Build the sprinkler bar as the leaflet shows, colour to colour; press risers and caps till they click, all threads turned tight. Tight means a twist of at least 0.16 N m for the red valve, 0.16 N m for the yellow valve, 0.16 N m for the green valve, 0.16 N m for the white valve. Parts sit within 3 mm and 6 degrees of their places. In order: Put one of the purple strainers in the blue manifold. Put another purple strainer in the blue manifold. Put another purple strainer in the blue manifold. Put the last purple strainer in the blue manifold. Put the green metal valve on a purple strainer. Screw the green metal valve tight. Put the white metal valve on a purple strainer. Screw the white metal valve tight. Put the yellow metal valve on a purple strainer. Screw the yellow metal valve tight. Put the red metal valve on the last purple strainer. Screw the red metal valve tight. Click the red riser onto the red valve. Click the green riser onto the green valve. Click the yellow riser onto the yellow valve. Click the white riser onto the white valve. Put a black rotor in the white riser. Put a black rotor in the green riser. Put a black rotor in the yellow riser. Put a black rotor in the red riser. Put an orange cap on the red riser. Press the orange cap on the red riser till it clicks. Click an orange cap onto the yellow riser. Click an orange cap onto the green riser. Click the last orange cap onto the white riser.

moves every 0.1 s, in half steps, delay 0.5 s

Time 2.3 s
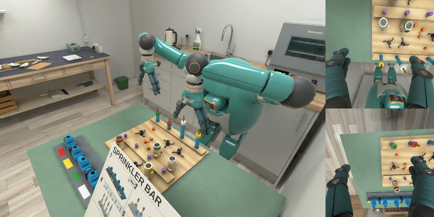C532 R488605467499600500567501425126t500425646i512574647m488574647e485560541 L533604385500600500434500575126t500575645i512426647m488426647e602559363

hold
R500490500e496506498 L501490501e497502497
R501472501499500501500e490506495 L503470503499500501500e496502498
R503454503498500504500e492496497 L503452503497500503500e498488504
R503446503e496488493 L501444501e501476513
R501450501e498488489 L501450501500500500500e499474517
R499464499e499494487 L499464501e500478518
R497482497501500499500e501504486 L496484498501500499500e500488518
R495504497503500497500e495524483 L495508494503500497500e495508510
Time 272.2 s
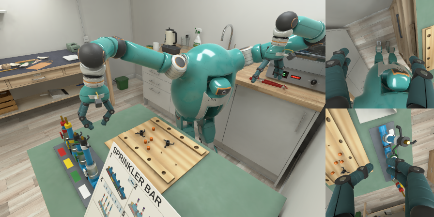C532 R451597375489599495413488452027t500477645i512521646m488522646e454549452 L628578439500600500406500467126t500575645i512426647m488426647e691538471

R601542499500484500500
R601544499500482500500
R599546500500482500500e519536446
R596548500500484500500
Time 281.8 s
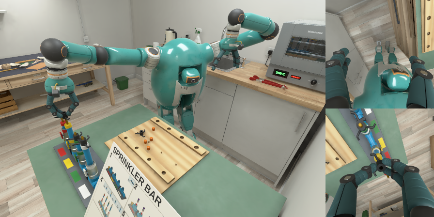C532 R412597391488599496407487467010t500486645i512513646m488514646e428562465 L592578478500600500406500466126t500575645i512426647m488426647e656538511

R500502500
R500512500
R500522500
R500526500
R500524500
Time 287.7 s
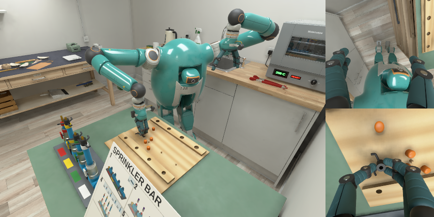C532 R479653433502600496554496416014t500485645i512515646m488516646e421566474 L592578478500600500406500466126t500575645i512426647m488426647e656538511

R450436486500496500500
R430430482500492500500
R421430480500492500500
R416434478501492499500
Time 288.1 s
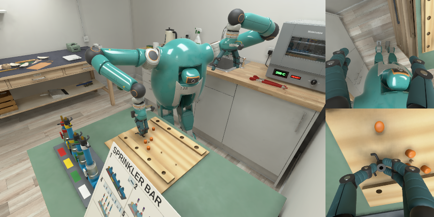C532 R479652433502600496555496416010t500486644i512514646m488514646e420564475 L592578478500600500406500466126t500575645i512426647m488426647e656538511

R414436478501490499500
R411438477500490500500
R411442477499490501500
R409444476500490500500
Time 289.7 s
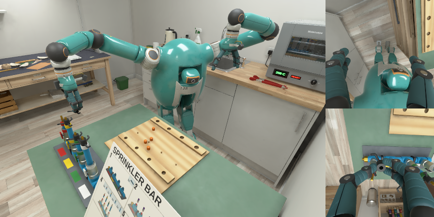C532 R408604414503600497574495433010t500486644i512514646m488514646e418549489 L592578478500600500406500466126t500575645i512426647m488426647e656538511

hold
hold
R511504498500500500500
R521510497500500497500
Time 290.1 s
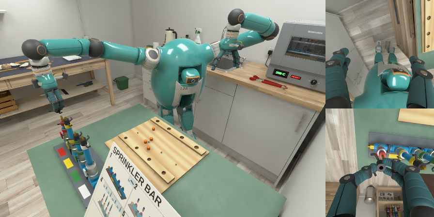C532 R392602410504600497577495436010t500486644i512514646m488514646e420557479 L592578478500600500406500466126t500575645i512426647m488426647e656538511

R520512498
R514514498499502499500
R507512499
R501508499
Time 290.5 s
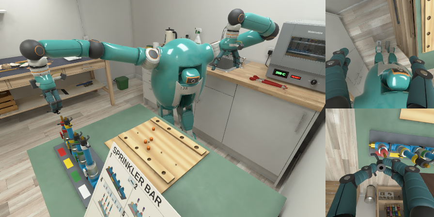C532 R392602409503600497577496436010t500486644i512514646m488514646e420557479 L592578478500600500406500466126t500575645i512426647m488426647e656538511

R499508499
R499510499
R499510499
R500512500
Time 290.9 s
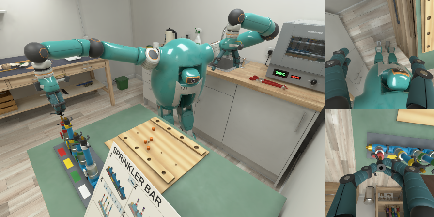C532 R396605409504600497577495436010t500486644i512514646m488514646e419556481 L592578478500600500406500466126t500575645i512426647m488426647e656538511

hold
hold
hold
R500512500
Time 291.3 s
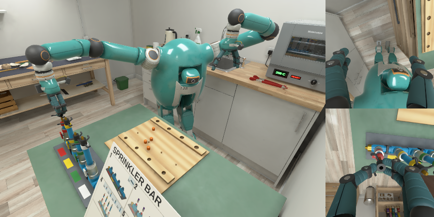C532 R395607409504600496576494436010t500486644i512514646m488514646e419557481 L592578478500600500406500466126t500575645i512426647m488426647e656538511

R500522500
R500526500
R500524500
R500518500
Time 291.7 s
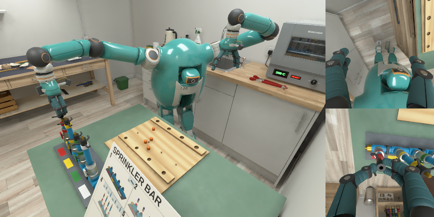C532 R396608409504600496577494436010t500486644i512514646m488514646e419557481 L592578478500600500406500466126t500575645i512426647m488426647e656538511

Rt500505499i500496499m500496499
R500504500t500502500i500499500m500499500
Rt500499500i500501500m500501500
Rt500498500i500502500m500502500
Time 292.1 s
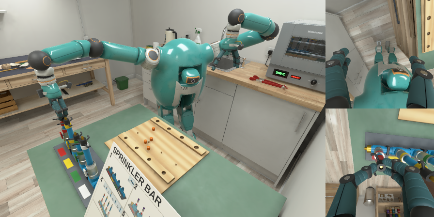C532 R396613409504600496577494436010t500486644i512514646m488514646e419557481 L592578478500600500406500466126t500575645i512426647m488426647e656538511

Rt500497500i500503500m500503500
Rt500496500i500504500m500504500
Rt500494500i500505500m500505500
Rt500495500
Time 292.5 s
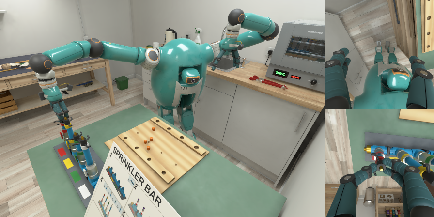C532 R396615409504600496577494436011t500486645i512514646m488515646e419557481 L592578478500600500406500466126t500575645i512426647m488426647e656538511

Rt500496500i500503500
R500496500
R500472500
R507448502
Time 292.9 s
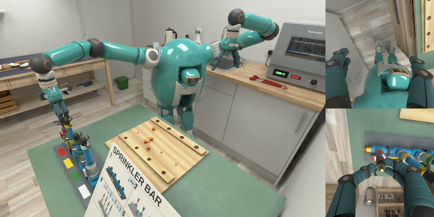C532 R396615409504600496577494436020t500481645i512518646m488519646e419557481 L592578478500600500406500466126t500575645i512426647m488426647e656538511

R536450511500498500500t500504499i500497499m500498499
R571468520500496500500t500502500i500499500m500499500
R590494527500496500500t500502500i500498500m500498500
R597518529500496500500t500504498i500496499m500496499e496466546
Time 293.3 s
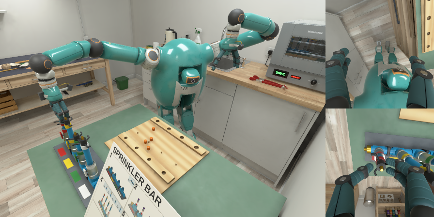C532 R396612409504600496577494436027t500477645i512521646m488521646e419557481 L592578478500600500406500466126t500575645i512426647m488426647e656538511

R599534530501496499500t500501500i500499500m500500501
R600538529500494497500t500498501i500501501m500501501
R599542530i500502501
R597540529500496500500t500498501
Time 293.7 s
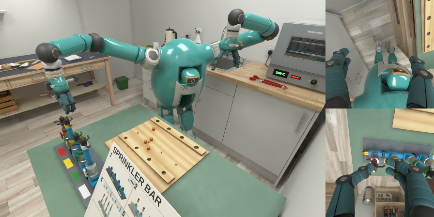C532 R409605413504600496578494438023t500480645i512520646m488520646e419549489 L592578478500600500406500466126t500575645i512426647m488426647e656538511

R597544529500494500500
R593544527
R596546527500496497500
R596548527500494497500
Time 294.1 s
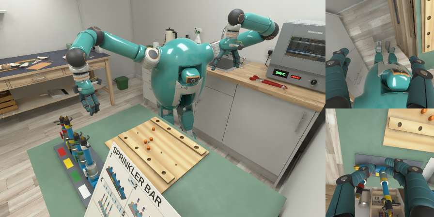C532 R428612419504600496580494440022t500480645i512519646m488520647e418545495 L592578478500600501406500466126t500575645i512426647m488426647e656538511

R593548527
R593548527500496500500
R593548527500496500500
R590550527500496500500
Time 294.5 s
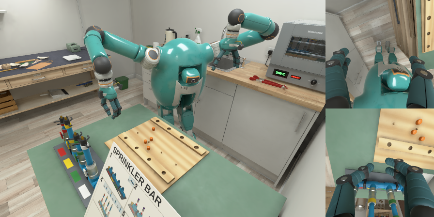C532 R452623426504600496582494443024t500479646i512520647m488520647e419545494 L592578478500600500406500466126t500575645i512426647m488426647e656538511

R586548525500496500500
R577546523501496499500
R560536516
R540528512500498500500
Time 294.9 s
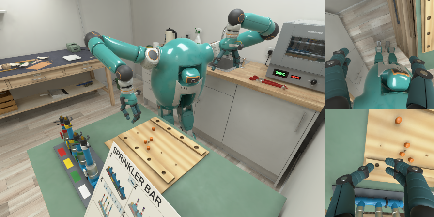C532 R470632432504600496584494446024t500479646i512520647m488520647e419550488 L592578478500600500406500466126t500575645i512426647m488426647e656538511

R519514507
hold
R500500500
hold
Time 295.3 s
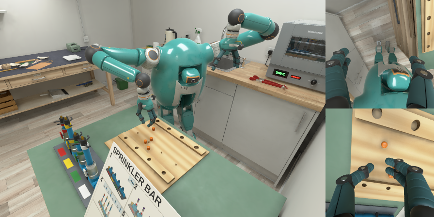C532 R490643437505600497585494448024t500479646i512520647m488520647e422566472 L592578478500600500406500466126t500575645i512426647m488426647e656538511

R501504501
R509518513e505502493
R515534526e506510489
R513538521499500499500e503522492
R506538510t500504500i500496500m500495500e499524496
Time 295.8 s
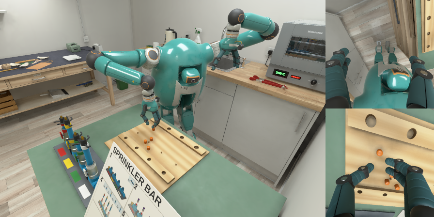C532 R492645438505600496586494449024t500479646i512520647m488520647e423569470 L592578478500600500406500466126t500575645i512426647m488426647e656538511

R500524503t500505500i500495500
R500510500t500505500i500495500m500494500
Rt500505500i500495500m500494500
Rt500502499i500499499m500498499
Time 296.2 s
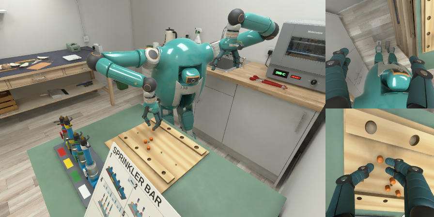C532 R495651442505600496586493449024t500479646i512520647m488520647e423572468 L592578478500600500406500466126t500575645i512426647m488426647e656538511

Rt500505498i500496498m500496498
Rt500508497i500494498m500494498
Rt500509497i500493498m500494498
hold
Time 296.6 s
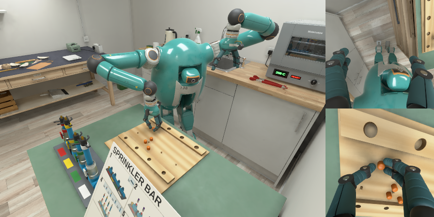C532 R495654443505600496586493449014t500483645i512515647m488515647e423574468 L592578478500600500406500466126t500575645i512426647m488426647e656538511

Rt500506498m500495498
hold
R497496500
R485478495
